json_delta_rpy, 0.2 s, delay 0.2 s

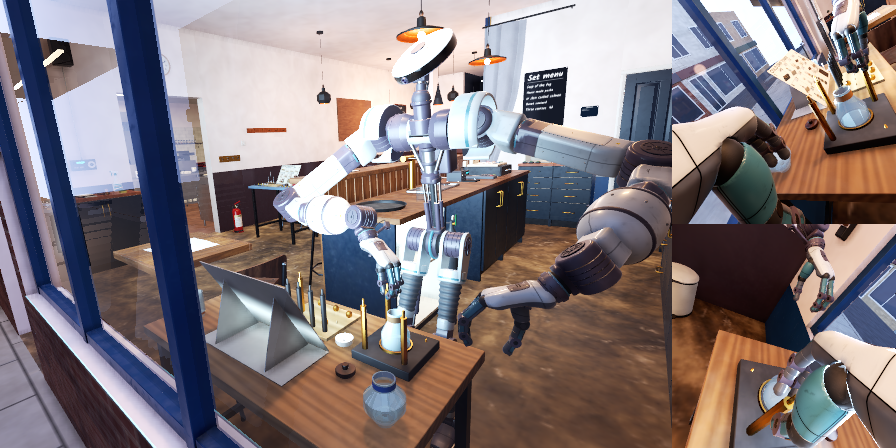R 435 83 879, 4 3 -100, 42 91 5, 22, tips 21 37 153, 34 79 154, 9 79 154. L 569 432 893, 13 -23 -96, -47 84 -26, 68, tips 21 -14 153, 34 -102 155, 9 -102 154. Base. Camera 1310 657 1338, -73 -65 -22, -65 76 -6

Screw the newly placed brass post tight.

{"right": {"position": {"x": 0.3, "y": -0.3, "z": 0.6}, "rotation": {"roll": -0.3, "pitch": 0.1, "yaw": 15.1}}}
